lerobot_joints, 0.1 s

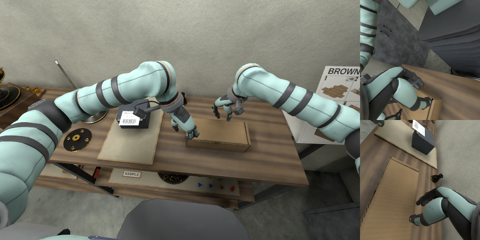R joints 60 44 -55 98 93 -92 31, 481 -122 100, -13 -30 -94, 55 77 -33, 32, tips 13 24 106, 17 64 107, 3 73 106. L joints 60 38 -50 115 115 -98 -9, 360 31 156, 17 9 -98, 44 88 16, 29, tips 13 -19 104, 17 -59 105, 3 -61 105. Torso joints 307. Base. Head 6 50. Camera 103 9 577, 59 7 -81, 10 -99 -1
{"right_j1.pos": 60.5, "right_j2.pos": 44.3, "right_j3.pos": -55.4, "right_j4.pos": 98.1, "right_j5.pos": 93.5, "right_j6.pos": -92.3, "right_j7.pos": 31.5, "right_grip.pos": 40, "right_thumb_x.pos": 13.2, "right_thumb_y.pos": 23.7, "right_thumb_z.pos": 105.7, "right_index_x.pos": 17.1, "right_index_y.pos": 63.9, "right_index_z.pos": 106.9, "right_middle_x.pos": 3.2, "right_middle_y.pos": 73.4, "right_middle_z.pos": 105.7, "left_j1.pos": 59.9, "left_j2.pos": 38.1, "left_j3.pos": -50.1, "left_j4.pos": 114.9, "left_j5.pos": 114.7, "left_j6.pos": -98.5, "left_j7.pos": -9.3, "left_grip.pos": 35, "left_thumb_x.pos": 12.8, "left_thumb_y.pos": -18.8, "left_thumb_z.pos": 104.1, "left_index_x.pos": 17.4, "left_index_y.pos": -59.0, "left_index_z.pos": 105.2, "left_middle_x.pos": 3.1, "left_middle_y.pos": -60.9, "left_middle_z.pos": 104.9, "t1.pos": 307.0, "forward.pos": 0.0, "left.pos": 0.0, "turn_left.pos": 0.0, "pan.pos": 6.0, "tilt.pos": 50.0}

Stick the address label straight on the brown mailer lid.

{"right_j1.pos": 60.5, "right_j2.pos": 44.6, "right_j3.pos": -55.2, "right_j4.pos": 98.1, "right_j5.pos": 94.2, "right_j6.pos": -92.4, "right_j7.pos": 30.8, "right_grip.pos": 0, "right_thumb_x.pos": 13.7, "right_thumb_y.pos": 36.6, "right_thumb_z.pos": 99.9, "right_index_x.pos": 17.6, "right_index_y.pos": 46.6, "right_index_z.pos": 102.5, "right_middle_x.pos": 3.7, "right_middle_y.pos": 59.1, "right_middle_z.pos": 103.0, "left_j1.pos": 60.6, "left_j2.pos": 38.4, "left_j3.pos": -50.2, "left_j4.pos": 114.2, "left_j5.pos": 116.4, "left_j6.pos": -99.6, "left_j7.pos": -9.9, "left_grip.pos": 30, "left_thumb_x.pos": 12.8, "left_thumb_y.pos": -21.5, "left_thumb_z.pos": 104.1, "left_index_x.pos": 17.4, "left_index_y.pos": -57.4, "left_index_z.pos": 105.2, "left_middle_x.pos": 3.0, "left_middle_y.pos": -60.4, "left_middle_z.pos": 105.0, "t1.pos": 306.1, "forward.pos": 0.0, "left.pos": -0.1, "turn_left.pos": 0.0, "pan.pos": 6.0, "tilt.pos": 50.0}
